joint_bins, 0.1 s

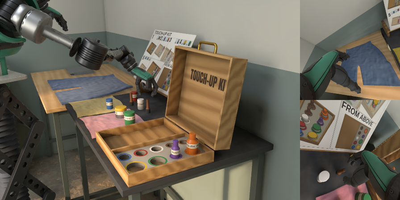R joints 46 48 -60 88 24 -85 96, 531 -344 101, 1 0 -100, 52 -85 0, 45, tips 15 17 124, 24 76 125, 6 78 125, -10 40 66, -22 39 60. L joints 67 71 -48 116 -112 82 -141, 479 287 383, 0 0 -100, -100 1 0, 96, tips 15 12 123, 21 -106 124, 4 -106 125, -13 -107 122, -28 -104 102. Torso joints 386. Base. Camera -451 -1261 509, 70 64 -31, 66 -75 -3

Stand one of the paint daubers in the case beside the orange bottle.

127 127 128 126 127 129 128 85 128 130 128 128 130 128 128 131 128 128 128 128 128 128 128 128 128 128 128 128 128 128 255 128 128 128 128 128 128 128 128 128 128 128 128 128 128 128 128 128 128 128
